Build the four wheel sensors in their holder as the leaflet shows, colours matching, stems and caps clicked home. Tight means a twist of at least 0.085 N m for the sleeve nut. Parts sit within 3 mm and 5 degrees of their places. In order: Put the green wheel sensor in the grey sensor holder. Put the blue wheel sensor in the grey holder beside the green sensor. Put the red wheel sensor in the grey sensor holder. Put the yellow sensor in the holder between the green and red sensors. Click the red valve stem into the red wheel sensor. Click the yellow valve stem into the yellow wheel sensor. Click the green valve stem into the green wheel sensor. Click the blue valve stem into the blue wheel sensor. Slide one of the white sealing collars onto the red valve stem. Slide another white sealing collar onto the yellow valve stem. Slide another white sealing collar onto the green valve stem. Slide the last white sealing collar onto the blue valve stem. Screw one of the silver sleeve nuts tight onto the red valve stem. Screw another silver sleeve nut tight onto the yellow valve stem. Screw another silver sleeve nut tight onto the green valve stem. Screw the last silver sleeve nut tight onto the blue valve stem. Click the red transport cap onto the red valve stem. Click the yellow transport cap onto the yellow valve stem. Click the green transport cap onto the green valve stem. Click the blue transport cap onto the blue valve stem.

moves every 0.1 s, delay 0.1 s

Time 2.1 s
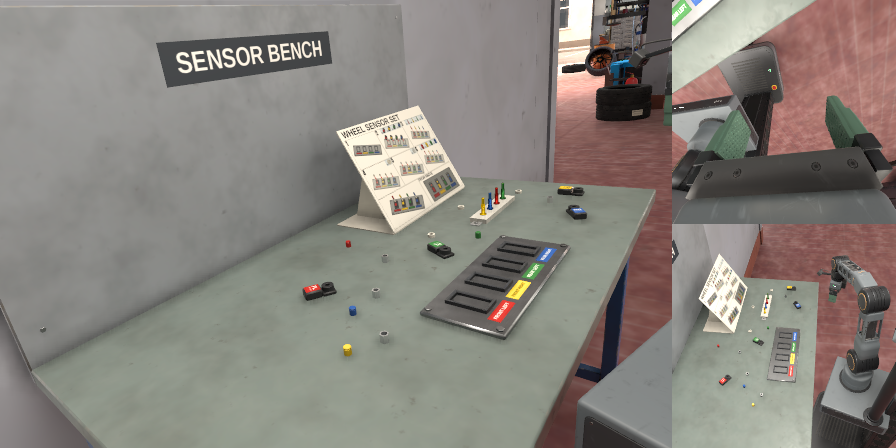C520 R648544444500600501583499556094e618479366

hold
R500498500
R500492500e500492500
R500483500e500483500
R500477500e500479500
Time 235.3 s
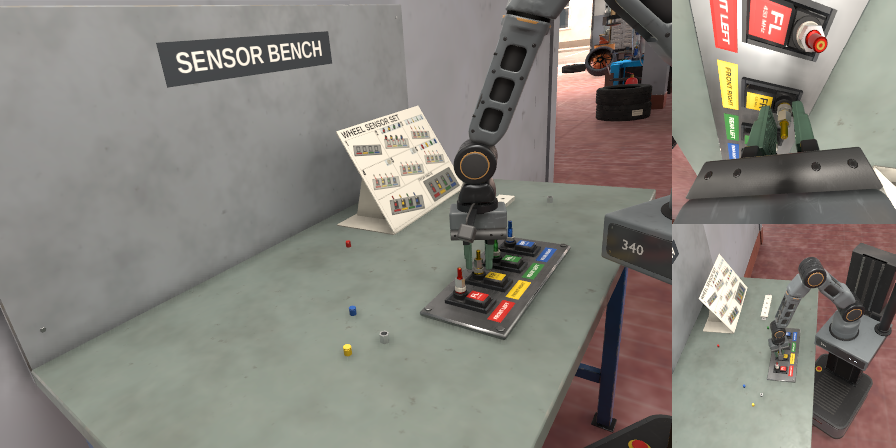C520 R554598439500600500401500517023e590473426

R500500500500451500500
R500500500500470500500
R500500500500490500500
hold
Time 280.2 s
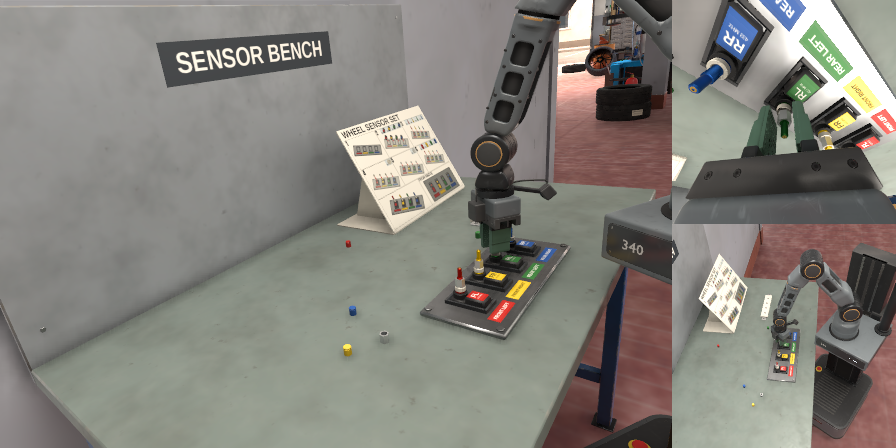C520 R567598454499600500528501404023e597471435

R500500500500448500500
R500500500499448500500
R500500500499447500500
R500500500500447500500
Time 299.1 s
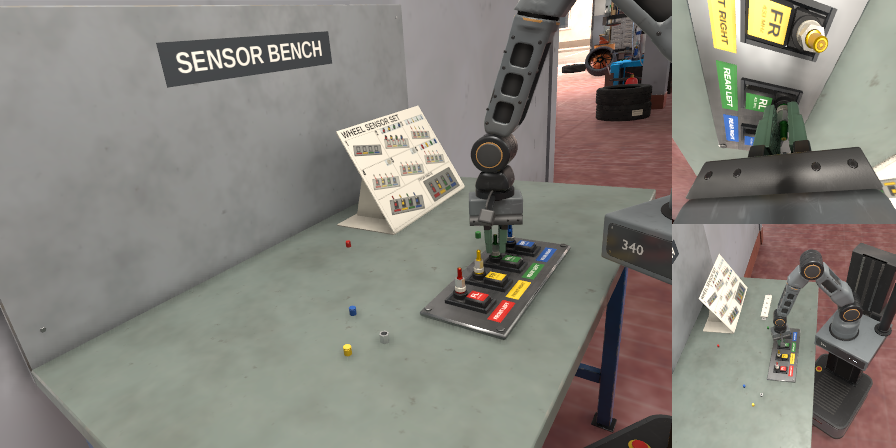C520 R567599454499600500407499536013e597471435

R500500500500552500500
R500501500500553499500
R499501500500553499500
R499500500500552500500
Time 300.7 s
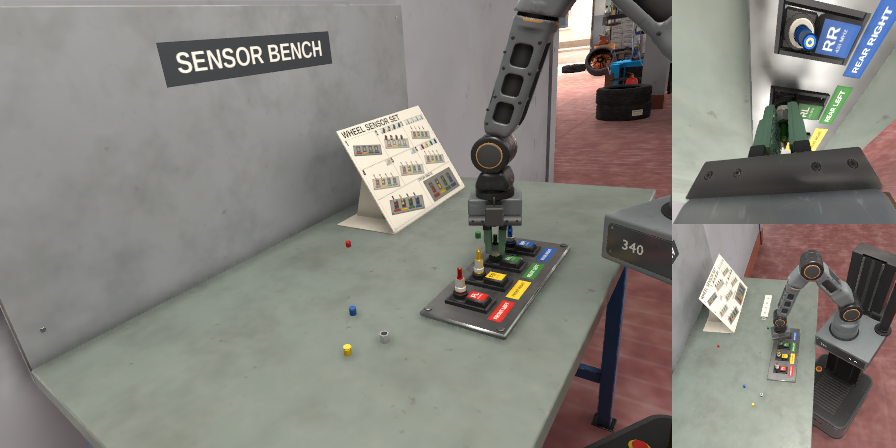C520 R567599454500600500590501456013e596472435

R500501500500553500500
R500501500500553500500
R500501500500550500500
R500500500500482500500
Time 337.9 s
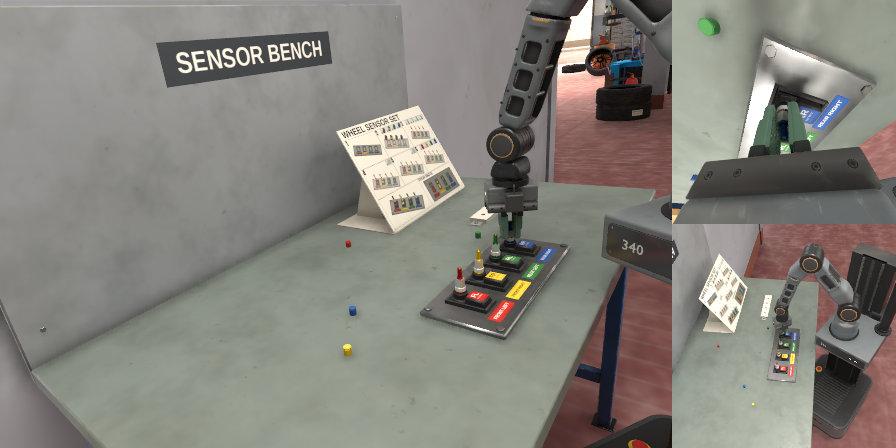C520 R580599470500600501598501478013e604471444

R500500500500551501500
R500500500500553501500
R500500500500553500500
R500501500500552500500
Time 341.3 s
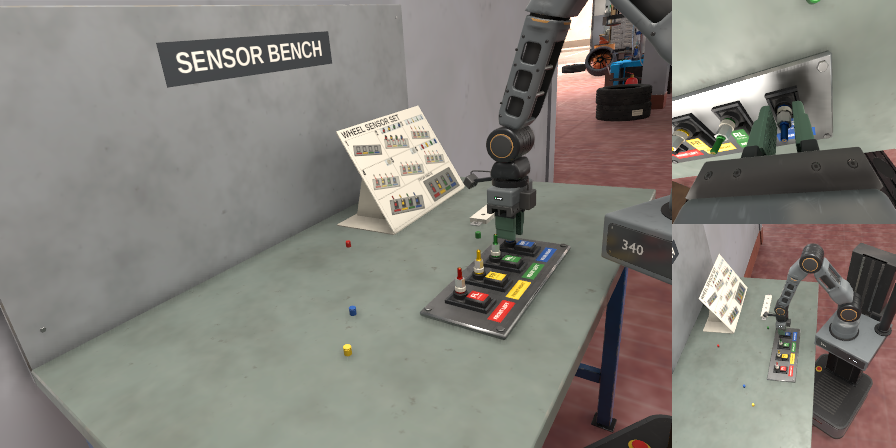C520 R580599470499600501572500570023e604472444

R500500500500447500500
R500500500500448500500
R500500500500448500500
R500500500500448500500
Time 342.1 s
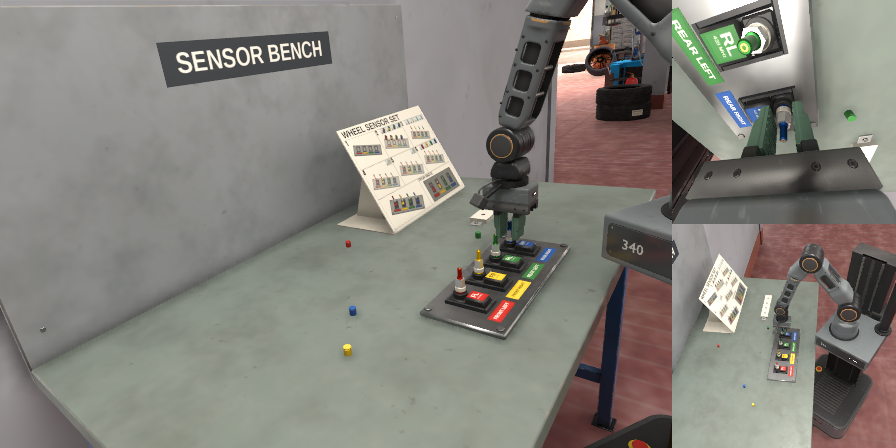C520 R580599470499600500421499561023e604472445

R500500500500451500500
R500500500500470500500
hold
hold
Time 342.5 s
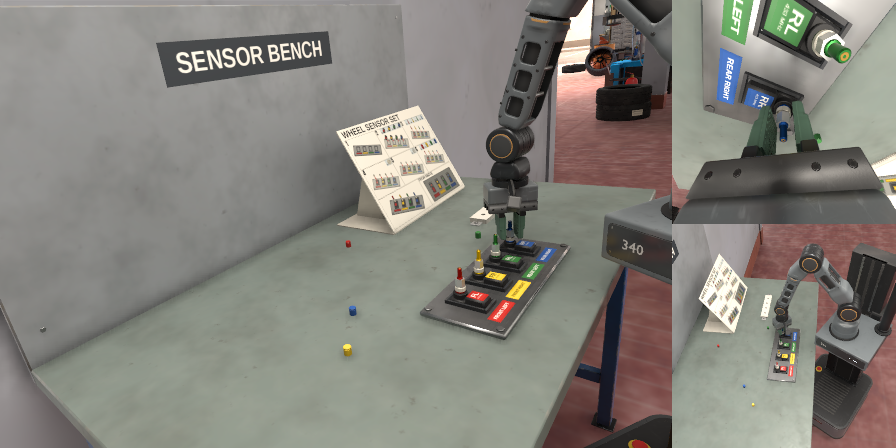C520 R580599470500600500400499508023e604472445

R500500500500500500477
hold
hold
hold
hold
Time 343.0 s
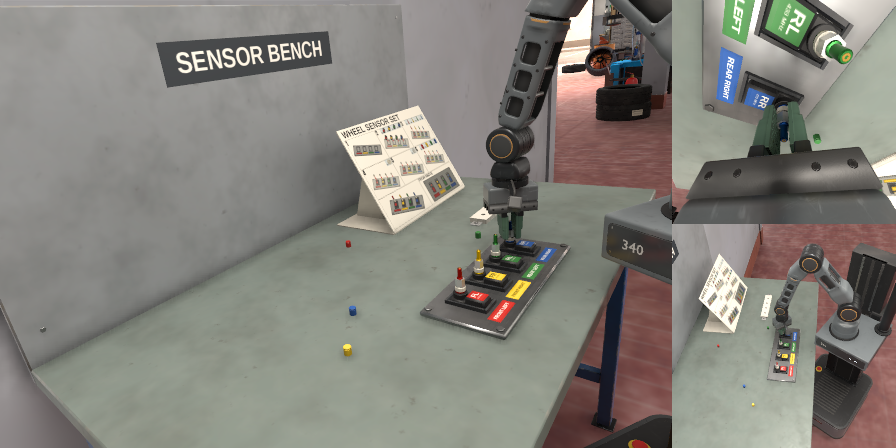C520 R580599470500600500400499508014e604472445

hold
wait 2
R500500500500523500500
R500500500500545500500
R500500500500552500500
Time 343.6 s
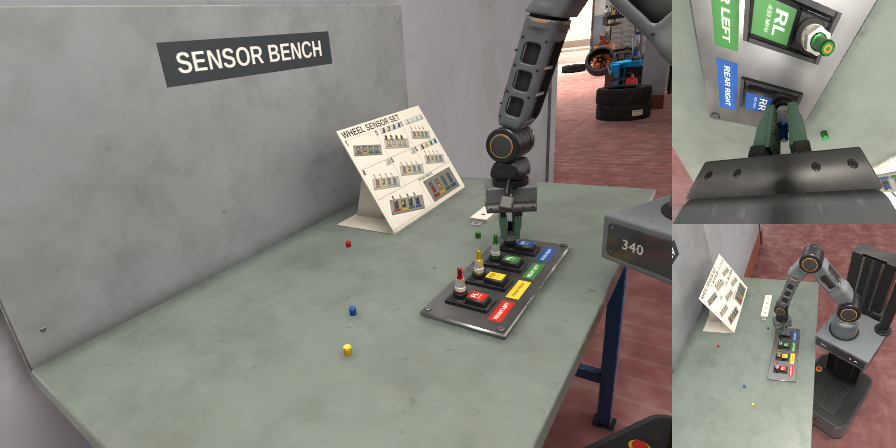C520 R580599470499600500405499532013e604472445

R500500500500552500500
R500500500500552500500
R500500500500552500500
R499500500500552500500
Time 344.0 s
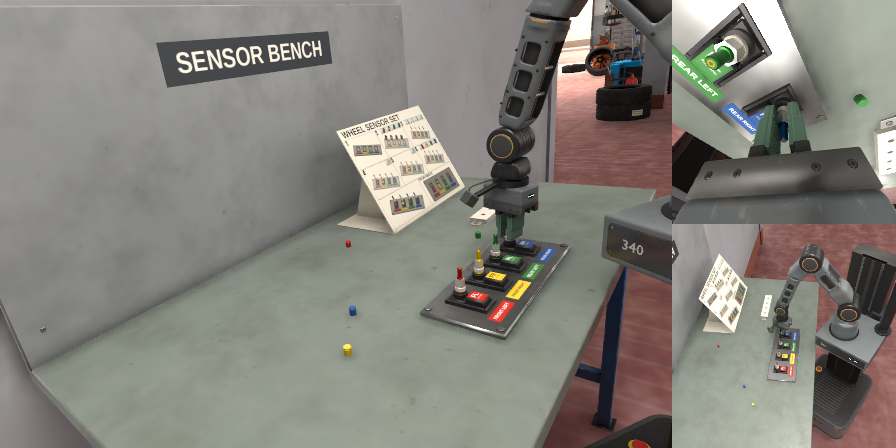C520 R580599470499600501457499590013e604472445

R499500500500552500500
R500500500500552500500
R500500500500552500500
R499500500500553500500
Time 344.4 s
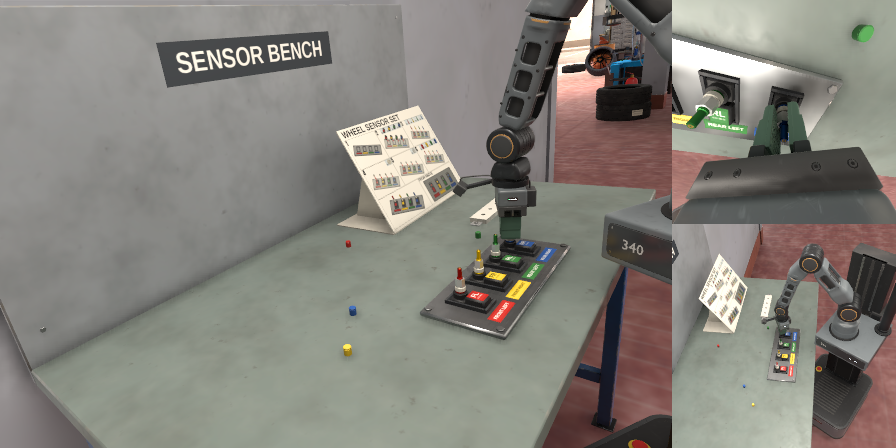C520 R580599470499600501525499597013e604472445

R499500500500553500500
R500500500500552500500
R500500500500552501500
R500500500500552501500
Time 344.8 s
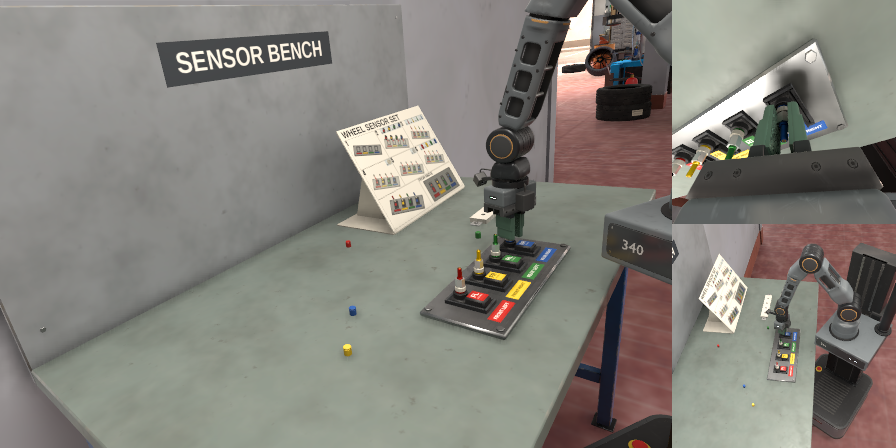C520 R580599470500600500592500539013e604472445

R499500500500552500500
R499500500500552500500
R500500500500550500500
R500500500500538500500
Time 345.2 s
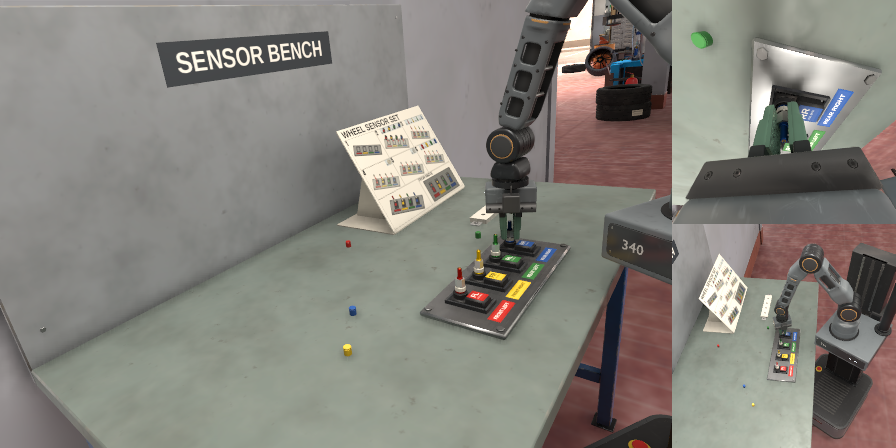C520 R580599470499600501592501462013e604472445

R500500500500524500500
R500500500500518500500
R500500500500517500500
R500500500500517500500
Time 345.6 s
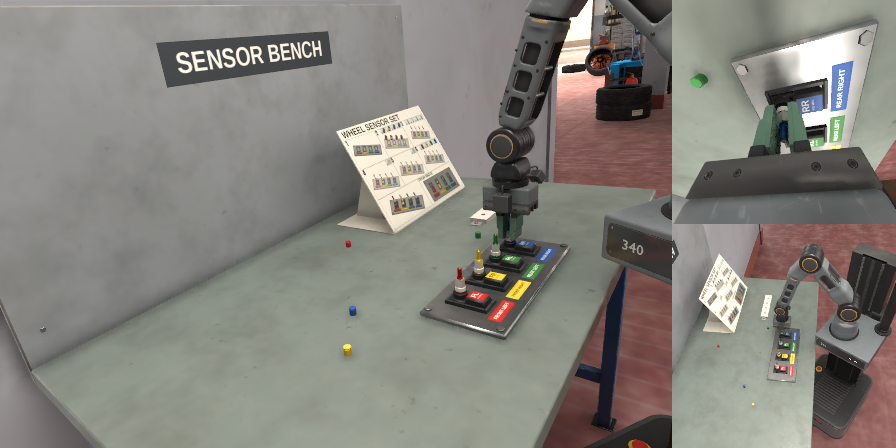C520 R580599470499600500571501430013e604472445

R500500500500517500500
R499500500500517500500
R500500500500499500500
hold
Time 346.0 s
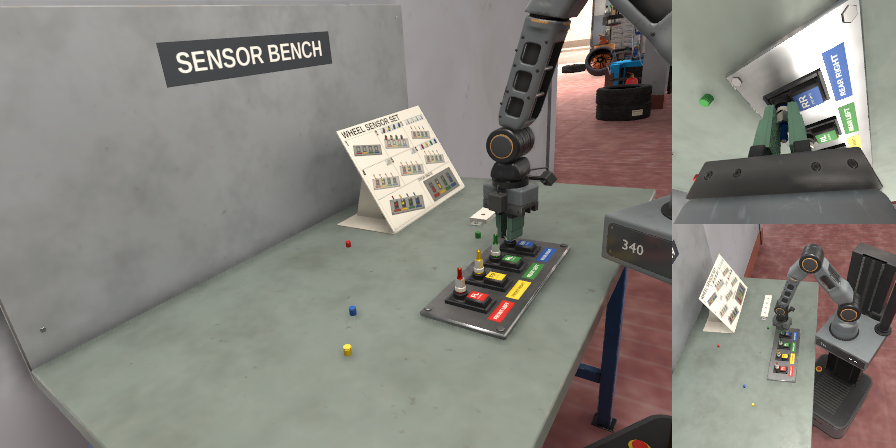C520 R580599470500600501553501415013e604472445

hold
hold
hold
R500500500500518500500
R500500500500533500500
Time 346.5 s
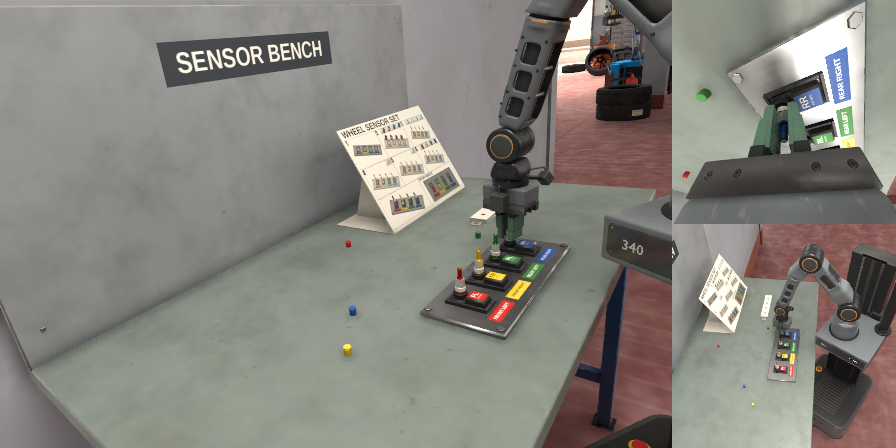C520 R580599470499600500559501419013e604472445

R500500500500523500500
R500500500500508500500
hold
hold
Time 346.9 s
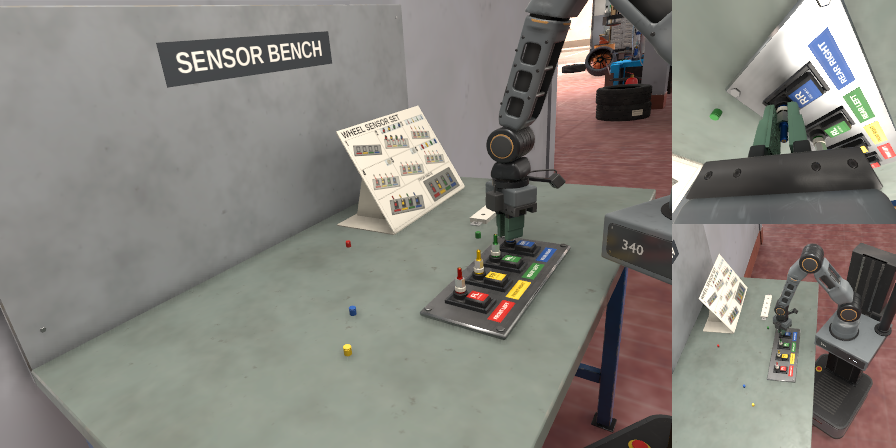C520 R580599470499600501531501405013e604472445

R500500500500507500500
R500500500500513500500
R500500500500509500500
hold
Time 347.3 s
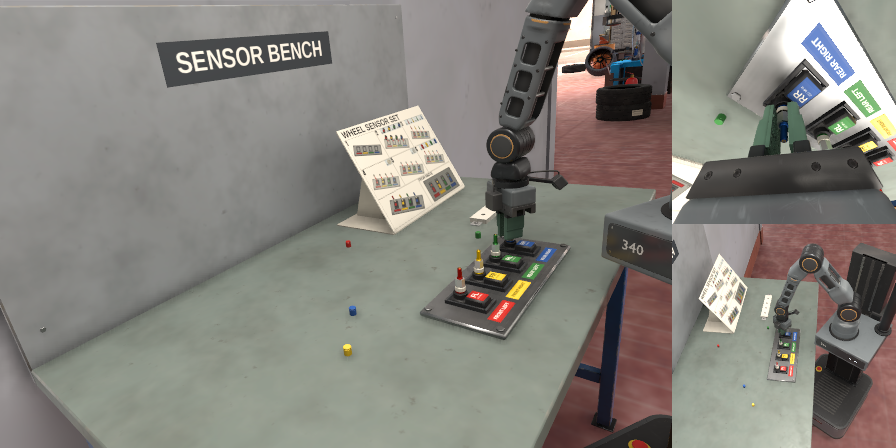C520 R580599470499600501520501402013e604472445

R500500500500501500500
hold
hold
R500500500500500500510
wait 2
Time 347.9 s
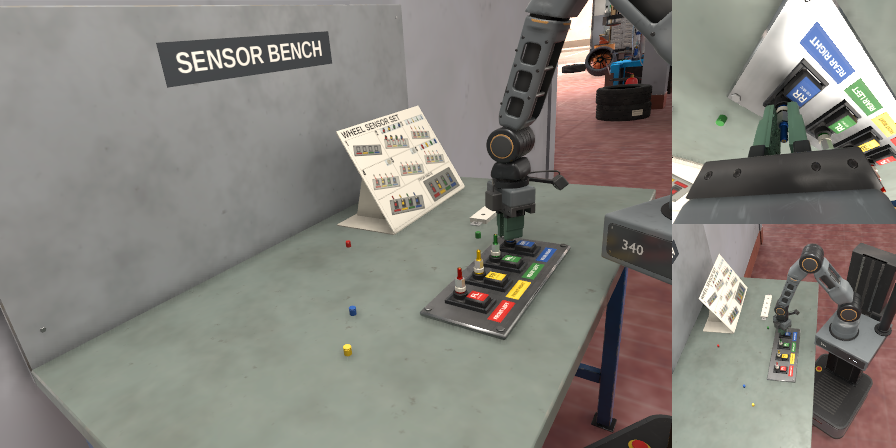C520 R580599470499600501519501402013e604472445

hold
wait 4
R500497500
R500492500500500500505
R499481500
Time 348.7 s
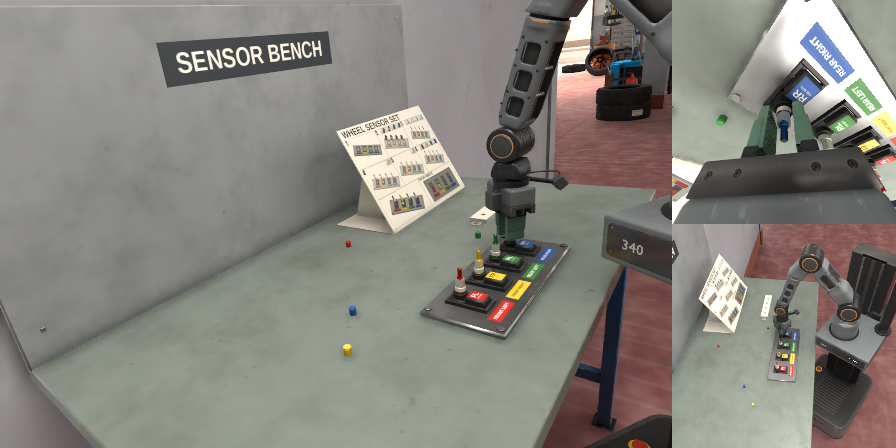C520 R580599470499600501519501402023e604471444

R497470500500498500500
R489469503501492501500
R479475508502485502500
R468485513503478503500
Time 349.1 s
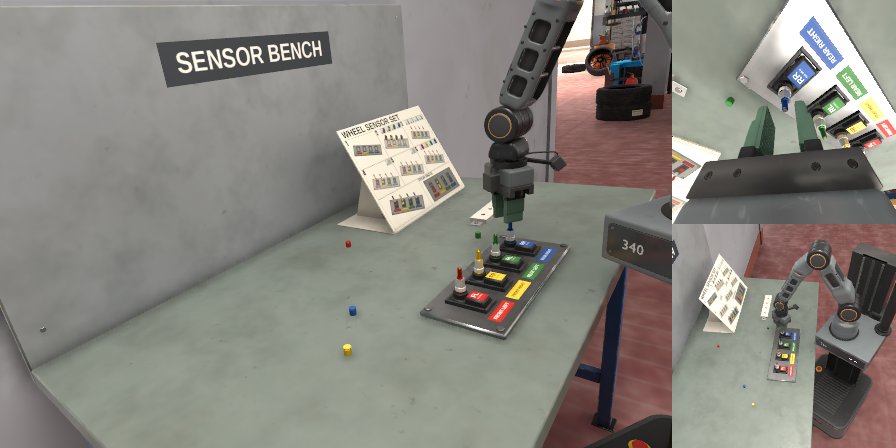C520 R578588470498600501524502403028e609465438

R460494516504472503500
R456499517505468503500
R454500517506467503500
R455500517507468503500
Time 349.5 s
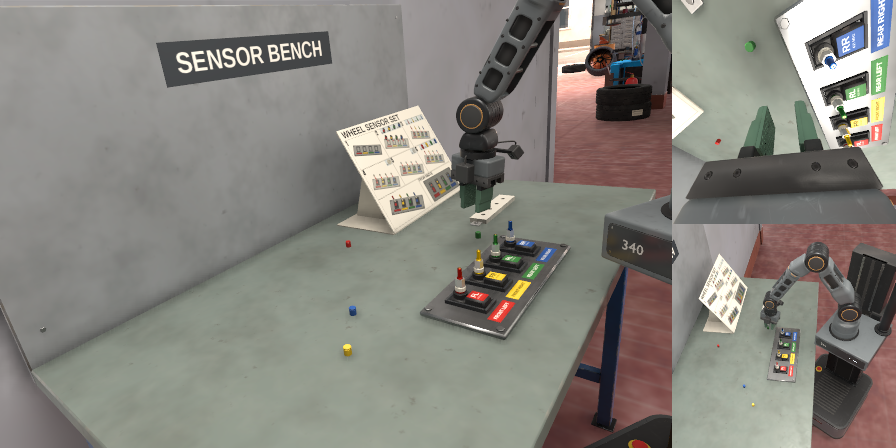C520 R564583476494600505555508417028e605468439

R455500517507468503500
R454500517508468502500
R454500517509468502500
R455500517509468501500
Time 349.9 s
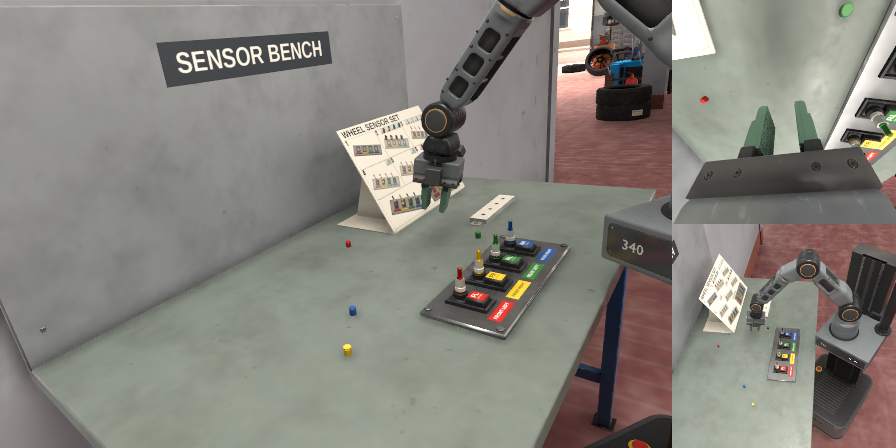C520 R542583486486598512590517461028e596475442

R455500518510468501500
R455503518511468500500
R455507517511469500500
R454513517511469500500
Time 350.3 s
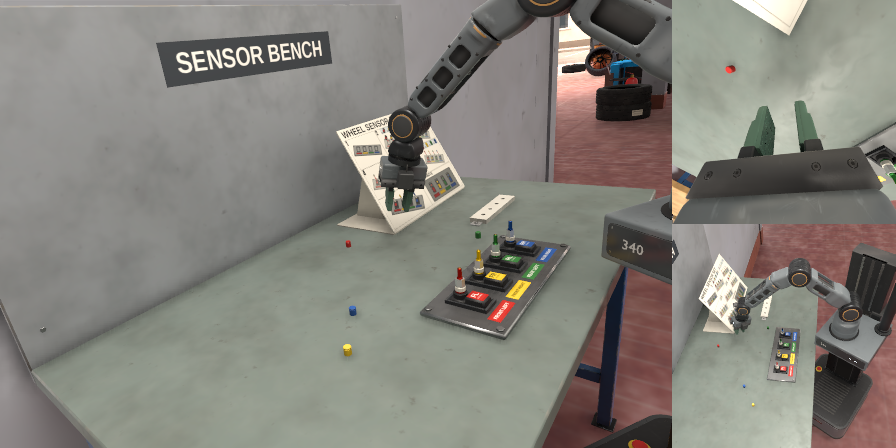C520 R522584494479596518598519511028e587485445

R455517518512469499500
R456520518513470498500
R458521516512472498500
R467521512510478499500
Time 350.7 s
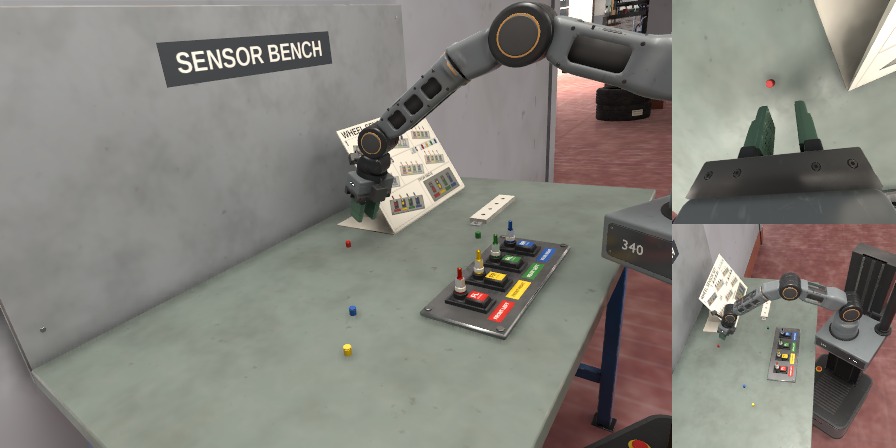C520 R502590502473593523581510557028e578504449

R478518509507485500500
R489512505504493500500
R496506502502498500500
R499502501
